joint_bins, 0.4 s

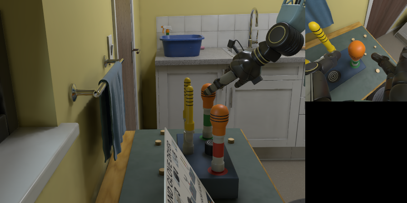R joints -29 21 -11 133 96 -44 55, 624 -18 285, 48 -62 -63, -79 -61 0, 80, tips 0 -52 176, 30 119 162, 0 51 178, -30 123 158. Torso joints 524. Camera 1135 987 577, -25 -92 -29, -96 27 -3

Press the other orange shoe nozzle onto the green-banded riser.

135 108 136 124 171 135 81 177 128 122 128 128 129 127 128 134 128 128 130 127 128
